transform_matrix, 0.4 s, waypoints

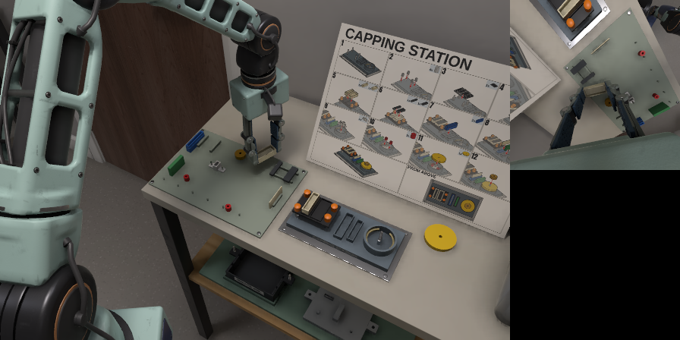R 495 -264 68, 1 -1 -100, -52 85 -1, 47. Base. Camera -205 -255 775, 67 1 -74, -5 -100 -6
matrix: -0.851 -0.525 0.011 0.495 -0.525 0.851 -0.007 -0.264 -0.005 -0.012 -1.000 0.068; gripper: 0.047
base: 0.000 0.000 0.000

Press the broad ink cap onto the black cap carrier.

matrix: -0.648 -0.762 0.004 0.390 -0.762 0.648 -0.003 -0.335 0.000 -0.005 -1.000 0.084; gripper: 0.037
